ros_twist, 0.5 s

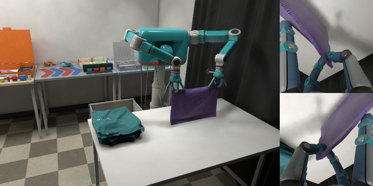R 466 -2 1062, 9 2 -100, 97 22 9, 0, tips 0 -9 120, 83 0 119, 0 5 118, -75 0 122. L 386 371 1062, 9 1 -100, -97 -21 -9, 0, tips 0 6 120, 83 0 119, 0 -6 120, -85 0 117. Base. Camera 1773 -472 1615, -91 15 -39, 15 99 3

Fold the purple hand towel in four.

right_twist: {linear: {x: -0.075, y: -0.017, z: 0.005}, angular: {x: -0.06, y: 0.30, z: 0.00}}
right_gripper: {position: 0.000}
right_thumb: {thumb_x: 0.000, thumb_y: 0.000, thumb_z: 0.000}
right_index: {index_x: 0.000, index_y: 0.000, index_z: 0.000}
right_middle: {middle_x: 0.000, middle_y: 0.000, middle_z: 0.000}
right_ring: {ring_x: 0.000, ring_y: 0.000, ring_z: 0.000}
left_twist: {linear: {x: -0.076, y: -0.014, z: 0.007}, angular: {x: -0.06, y: 0.28, z: 0.00}}
left_gripper: {position: 0.000}
left_thumb: {thumb_x: 0.000, thumb_y: 0.000, thumb_z: 0.000}
left_index: {index_x: 0.000, index_y: 0.000, index_z: 0.000}
left_middle: {middle_x: 0.000, middle_y: 0.000, middle_z: 0.000}
left_ring: {ring_x: 0.000, ring_y: 0.000, ring_z: 0.000}
cmd_vel: {linear: {x: 0.000, y: 0.000}, angular: {z: 0.000}}
